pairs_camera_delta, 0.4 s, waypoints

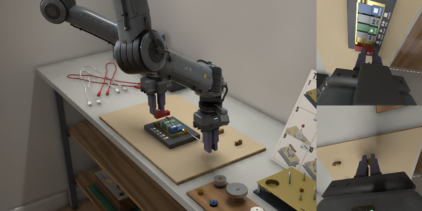R 162 127 1495, 5 90 43, -86 26 -45, 12. L -4 14 1665, 4 90 42, -85 25 -45, 23. Base. Camera 807, -5 -90 -42

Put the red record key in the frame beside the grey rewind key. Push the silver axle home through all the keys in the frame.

R: position x=-2 y=+1 z=-1 rotation rx=+0.0 ry=+0.0 rz=+0.1 grip=-12 | L: position x=+10 y=+9 z=-10 rotation rx=+0.0 ry=+0.3 rz=-0.2 grip=-10 | base forward=+0 left=+0 turn_left=+0.0
